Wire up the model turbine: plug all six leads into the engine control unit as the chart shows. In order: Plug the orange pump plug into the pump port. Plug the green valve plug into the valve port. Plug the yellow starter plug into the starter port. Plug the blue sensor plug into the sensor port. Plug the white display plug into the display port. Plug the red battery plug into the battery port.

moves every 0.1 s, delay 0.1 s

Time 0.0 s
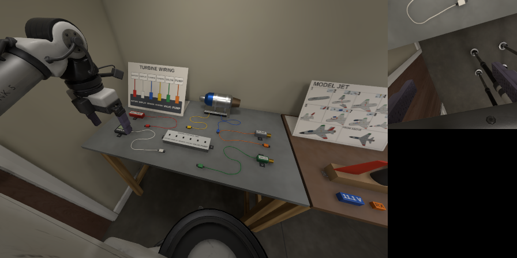C546 R436576322500600501595500470110e423547236

hold
R503501501500501500500
R508502502500502499500
R518505504499505498500
R529507507499509497500
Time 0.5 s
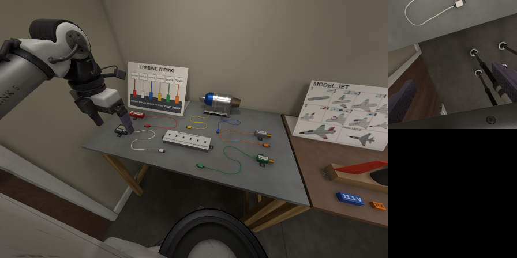C546 R438576323501600501595499468110e423547237

R541511510499513496500e498504519
R551513512499515494497e498505525
R557515513499517493500e498507531
R559516514499518493491e499509536
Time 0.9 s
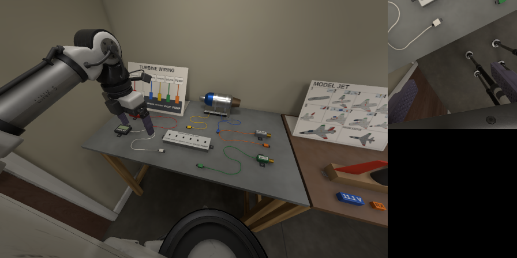C546 R457581327508600498587492451107e422549245

R560516514500518493500e501510539
R561516514500518492488e503511542
R561516515501518492500e506512545
R560516515501518492486e508513545
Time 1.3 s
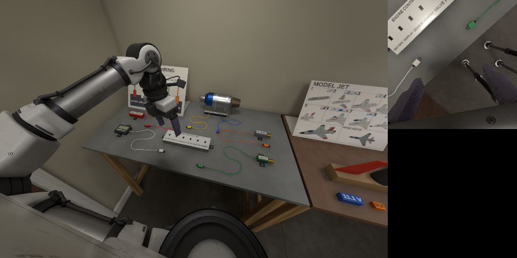C546 R482588333517598494570484430086e422553261

R560516514502518491500e511515545
R561516514502518491485e514516546
R561516515502518491500e518516547
R560516515503517491487e521515545
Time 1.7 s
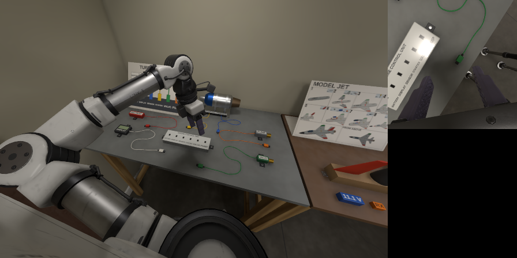C546 R508594339526596490547479414057e427558280

R560516515504517491500e524517544
R560516515504517491490e528518544
R560516515504517491500e530520542
R560516515505517490495e534520540
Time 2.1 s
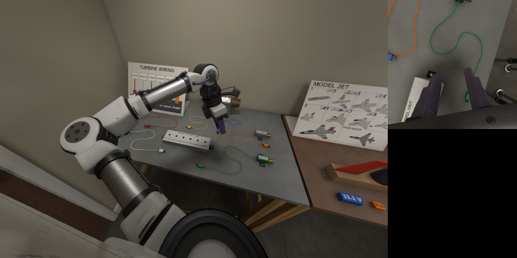C546 R533601345535593487521479405035e437565300

R560517515506517490500e534522536
R560517516506516490500e537523534
R560518516506516490500e539522531
R560519516506516490500e541522528
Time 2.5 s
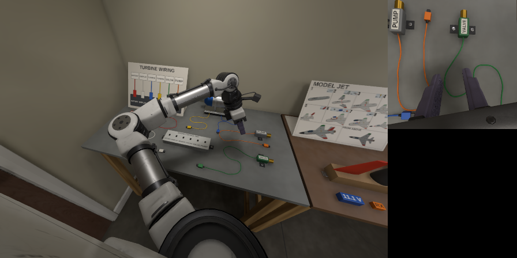C546 R558608351544589484495484401030e452574316

R558520515507515490500e542524525
R556523514507514490500e540524520
R547525511506512491500
R536527508505508494500
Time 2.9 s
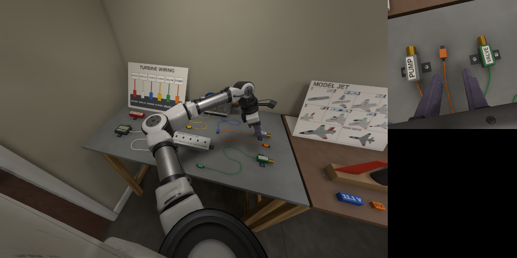C546 R582617356551584480471495404030e470583326

R522523505503504496500
R511518502
R504510500
R501504500
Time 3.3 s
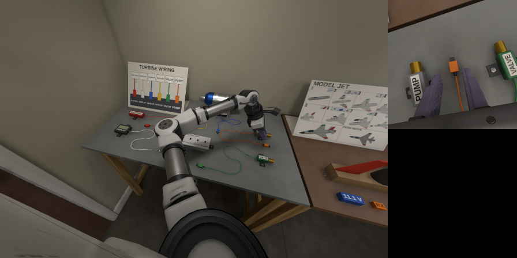C546 R591626357554582480466500406030e478590329

hold
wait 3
R501502500500501500500
R502506499
R504511498500503500500e504501501
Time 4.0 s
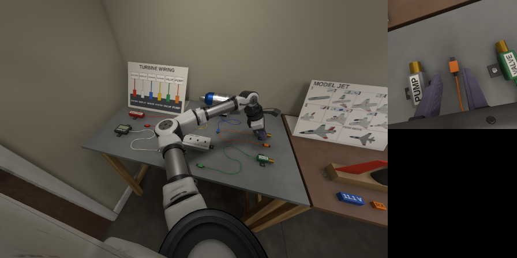C546 R591626357554582480466500406030e478591329

R506515497500504500500e508504502
R508518497500504500500e508509501
R508522497500503500500e509513501
R507521497e505510500
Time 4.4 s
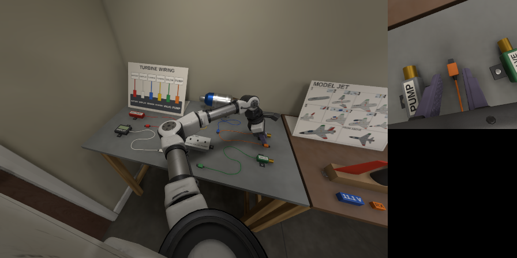C546 R593633356553582478461500408030e480594330

R506518497
R505512498
R503508499
hold
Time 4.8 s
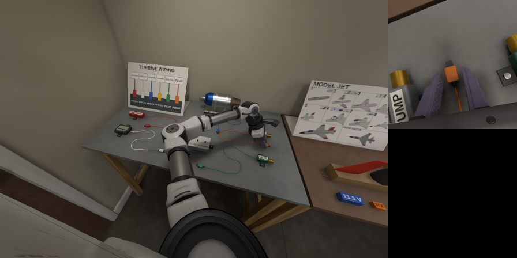C546 R596640355553582477460500408030e483597330

R500502500
hold
R500502500500501500470
hold
hold
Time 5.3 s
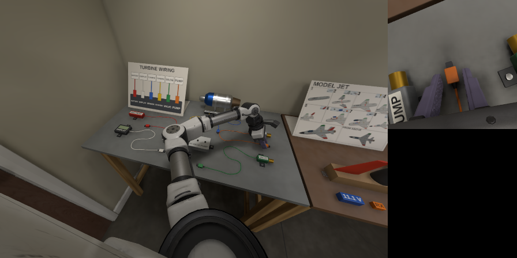C546 R596641355553582477459500409030e483598330

hold
hold
hold
hold
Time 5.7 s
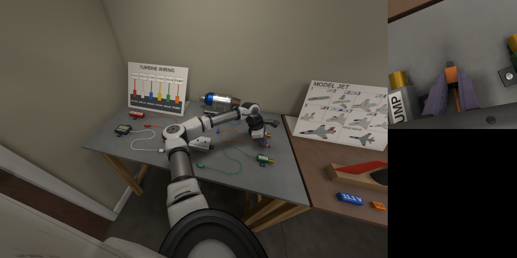C546 R596641355553582477459500409016e483598330

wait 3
R500496500
R500489500499499501500
R497476500497494501500
R491466500493489502500e490480500
R483458500487480503500e481477497
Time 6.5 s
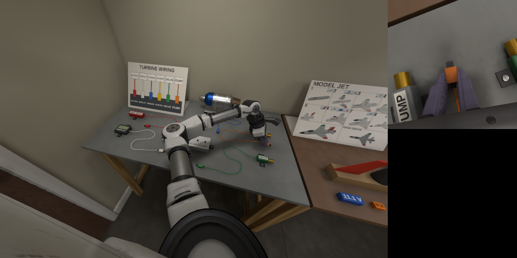C546 R596636355553582477462498407016e482596330

R477457500481473504500e475477494
R469466500477467505500e469483490
R464477500474464506500e464487486
R462485499472463506500e462489483
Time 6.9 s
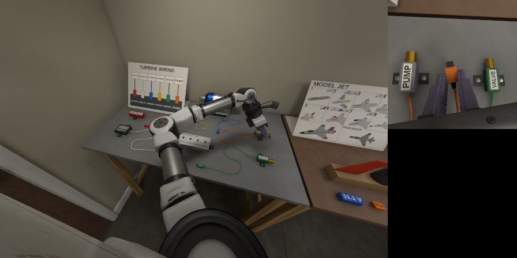C546 R586620355557579477498474404016e472587327

R461490499471464505500e463493481
R460493500470465505500e463493479
R459496500470465506500e464493478
R458499500469466506500
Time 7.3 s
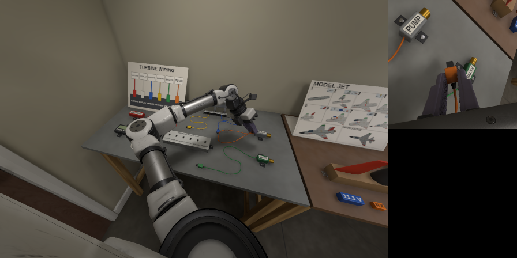C546 R570615355563574478546441434016e457583319

R459499500469466506500
R459500500468467506500e470490473
R459500500468467506500e473485473
R458501499467468505500e475488473
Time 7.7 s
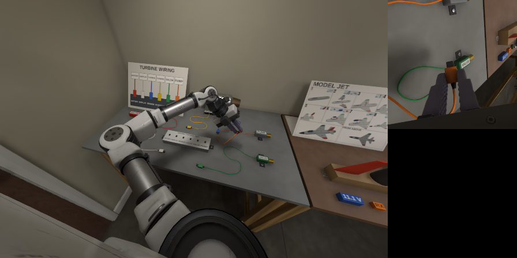C546 R553614355569569478570429495016e443580309

R459502499466469505500e478490474
R459502500465470505500e481494476
R460504500465470506500e483502477
R461505501465471506500e484512478
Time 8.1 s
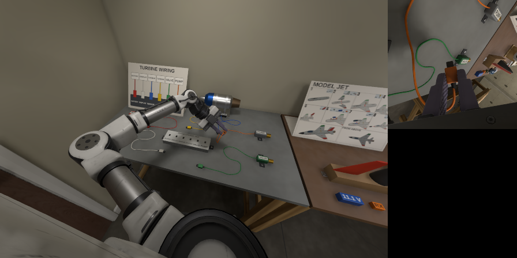C546 R535615355574564478562448558016e433576297

R463508501466472505500e485519478
R469513500471477504500e489519484
R478518499477483503500e493515488
R488518500487491502500e496508496
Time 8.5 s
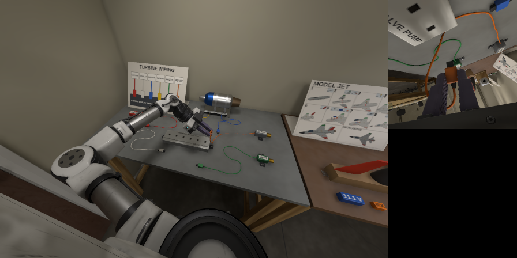C546 R520618355578558479534488593016e428582289

R496515500495497501500
R500509500
hold
hold
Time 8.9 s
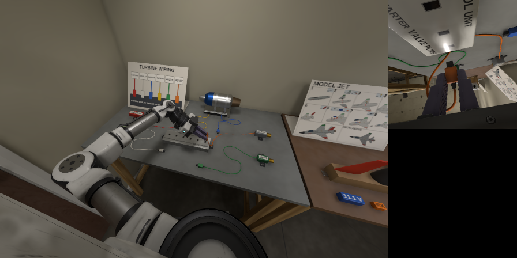C546 R517624355579557479526500597016e427585287

hold
R497504504
R495508507
R496510505
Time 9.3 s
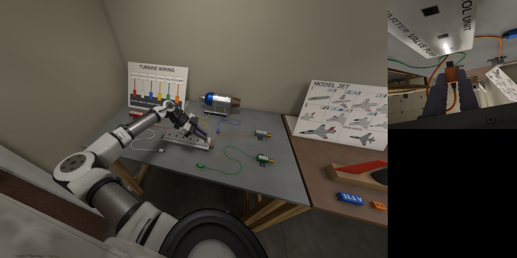C546 R516625356579557479526500597016e427585288

R499510502
R500509500
R500507500
R500507500
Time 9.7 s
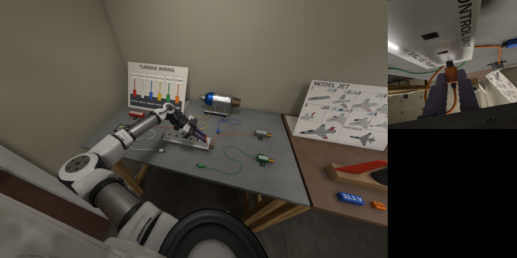C546 R515629357579557479526500597016e427588288

R500507500
R500509501
R500510501
hold
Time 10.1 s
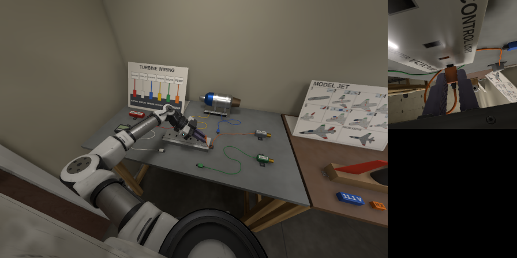C546 R515630357580556478526500597016e428589289

hold
hold
R500501501
R500499500
R500498500
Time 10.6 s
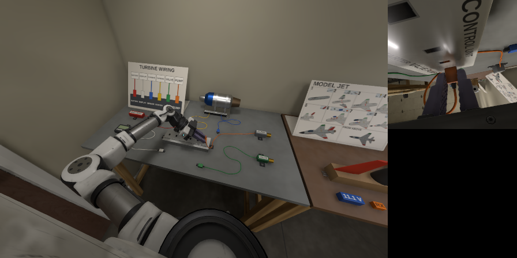C546 R515631357579557478526500597016e428590288

hold
hold
R500500500
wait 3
R500500500500500500514
hold
hold
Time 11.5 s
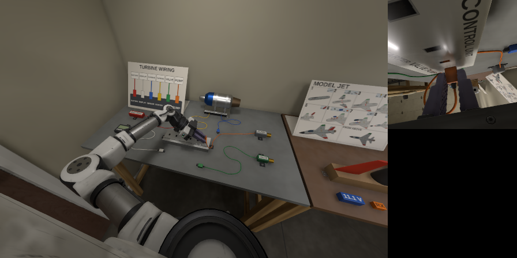C546 R515631357579557479526500597016e428589288

hold
hold
hold
hold
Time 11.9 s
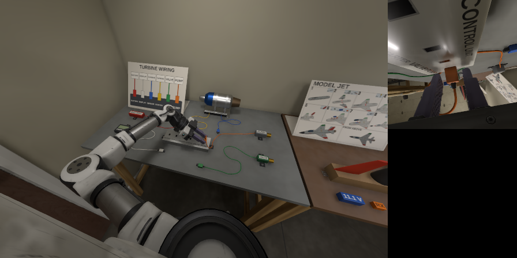C546 R515631357579557479526500597030e428589288

hold
R496496501
R491491503
R484483503501500502500
R482475501502500505500
R487466495504500513500e496457492
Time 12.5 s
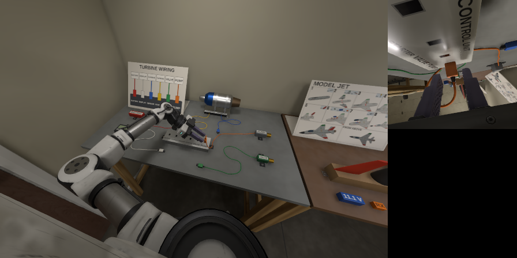C546 R512628358579558479526500597030e427587287

R495462487506500521500e499438490
R502470479508500528500e505428489
R505481474509501531500e509436489
R505491471509501532500e511453493
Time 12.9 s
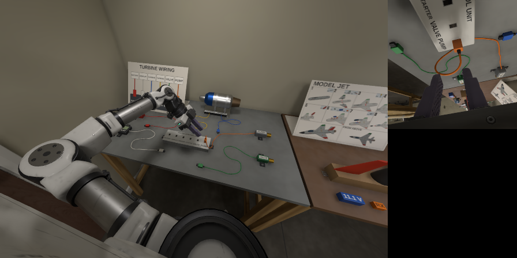C546 R509614353560579485526499597030e427565284

R504496471510501533500e512469500
R504499471510501534500e514479510
R505501470510501534500e518484520
R506505471510500533500e525489531
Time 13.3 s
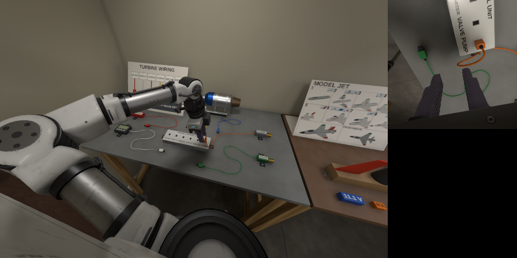C546 R511611341517599497528498596030e432549283

R505510472509500533500e531496541
R505521474508501530500e538498546
R504530478507501527500e545493544
R501534484506500520500
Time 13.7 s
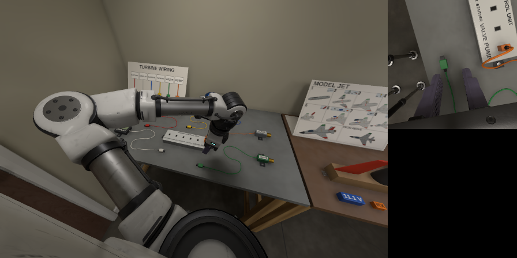C546 R514616329471595510529499596030e444546299

R498533490504500513500
R497525496501500506500
R497516499
R498508500
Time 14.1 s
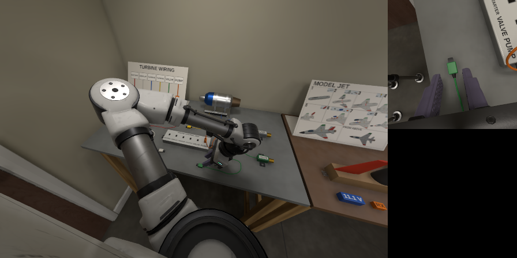C546 R513629324451586516530500595030e457546310

R499503500
hold
hold
R499502500
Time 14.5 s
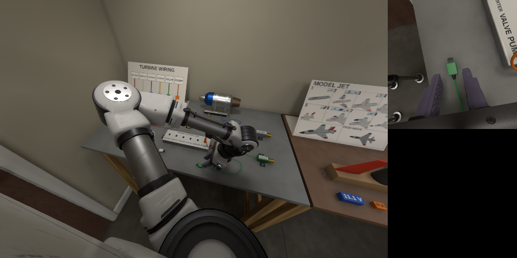C546 R513631324451586515530500595030e457548311

R499505500500499500500
R497510501
R496515501500499500500
R495517501500499500500
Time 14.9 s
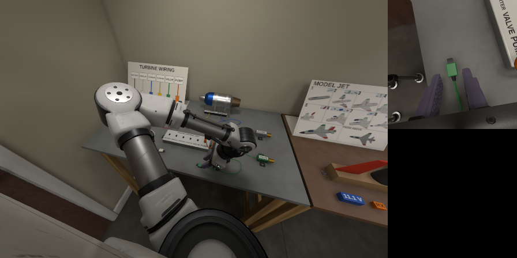C546 R512634324451586515529500596030e456549311

R495516501
R496512502
R497508501
hold
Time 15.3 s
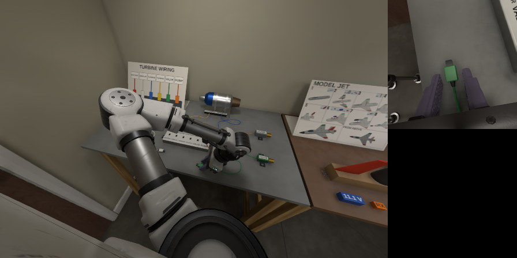C546 R510640325450586514528500596030e456553313

hold
R500501500500500500470
hold
hold
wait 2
